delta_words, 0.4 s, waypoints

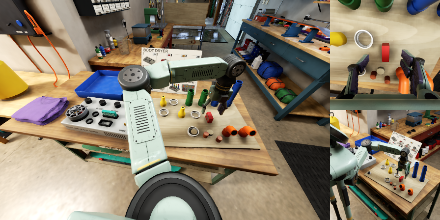R 252 429 408, 0 100 0, 100 0 4, 81. Base. Camera 519, 0 72 69, 100 0 0

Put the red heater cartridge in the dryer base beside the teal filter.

R right 1 down 15 near 1 tipaway 0 close 40 B500500500
